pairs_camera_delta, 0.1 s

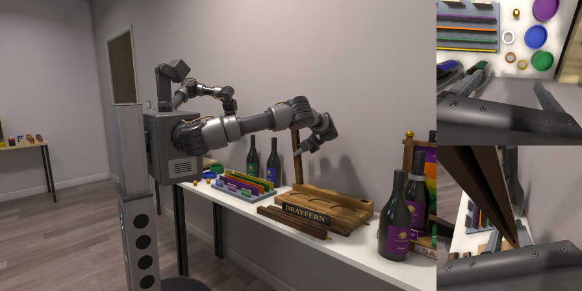R 402 40 1347, -43 51 74, 77 -22 60, 28. L 79 -46 1679, 4 98 19, -49 -15 86, 110. Base. Camera 542, -4 -98 -19

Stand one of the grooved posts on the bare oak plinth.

R: position x=+2 y=+1 z=+0 rotation rx=+0.0 ry=-0.8 rz=+1.3 grip=-28 | L: position x=+0 y=+0 z=+0 rotation rx=+0.0 ry=+0.0 rz=-0.1 | base forward=+0 left=+0 turn_left=+0.0
